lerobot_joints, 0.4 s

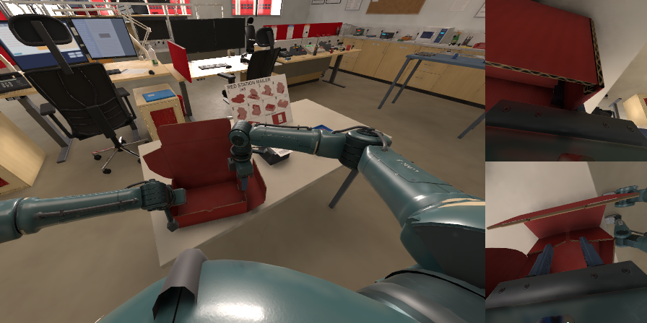R joints 73 31 -84 89 75 -87 -31, 488 -128 83, 1 0 -100, -100 1 -1, 52. L joints 77 34 -109 103 40 -62 87, 504 125 28, 50 -1 -86, 3 100 1, 9. Torso joints 416. Base. Head -16 43. Camera 106 -23 550, 71 -20 -68, -27 -96 0
{"right_j1.pos": 72.9, "right_j2.pos": 30.9, "right_j3.pos": -84.1, "right_j4.pos": 89.4, "right_j5.pos": 75.1, "right_j6.pos": -86.9, "right_j7.pos": -31.3, "right_grip.pos": 47, "left_j1.pos": 77.4, "left_j2.pos": 34.1, "left_j3.pos": -109.1, "left_j4.pos": 103.4, "left_j5.pos": 40.0, "left_j6.pos": -62.5, "left_j7.pos": 86.8, "left_grip.pos": 8, "t1.pos": 416.0, "forward.pos": 0.0, "left.pos": 0.0, "turn_left.pos": 0.0, "pan.pos": -15.9, "tilt.pos": 43.0}

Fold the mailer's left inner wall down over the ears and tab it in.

{"right_j1.pos": 72.6, "right_j2.pos": 30.7, "right_j3.pos": -84.4, "right_j4.pos": 88.6, "right_j5.pos": 75.1, "right_j6.pos": -86.9, "right_j7.pos": -31.6, "right_grip.pos": 47, "left_j1.pos": 75.7, "left_j2.pos": 32.9, "left_j3.pos": -109.7, "left_j4.pos": 100.8, "left_j5.pos": 39.4, "left_j6.pos": -61.7, "left_j7.pos": 86.9, "left_grip.pos": 8, "t1.pos": 414.6, "forward.pos": -0.1, "left.pos": 0.0, "turn_left.pos": 0.0, "pan.pos": -15.8, "tilt.pos": 43.0}
